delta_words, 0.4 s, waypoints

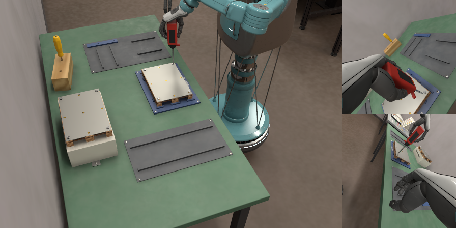R -11 892 1680, 0 100 0, -20 0 -98, 26, tips 15 26 124, 24 67 126, 6 67 125. L 6 818 1319, 2 100 0, 100 -2 8, 35, tips 9 -22 124, 25 -71 125, 7 -73 125. Base. Camera 1016, 0 70 71, 100 0 0

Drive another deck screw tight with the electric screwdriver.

R right 0 open 1t500499500i500500500m500500500 L right 11 up 25 near 32 cw 2 close 15t509465488i498516496m499519492 B500500500
